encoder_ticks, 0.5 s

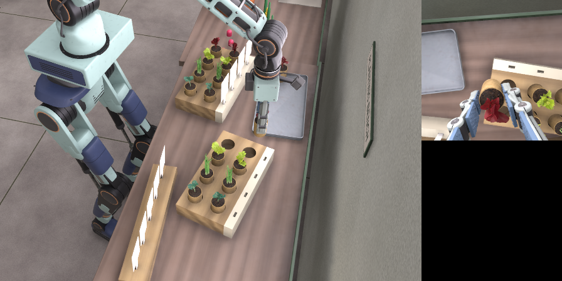R joints 11 44 11 79 -9 57 -19, 617 -36 153, 1 0 -100, 36 -93 0, 37. Torso joints 398. Camera 823 -858 1091, -25 58 -77, 92 40 0
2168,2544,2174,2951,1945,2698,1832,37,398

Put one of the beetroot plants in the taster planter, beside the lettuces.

2212,2561,2170,2980,1938,2658,1772,36,398
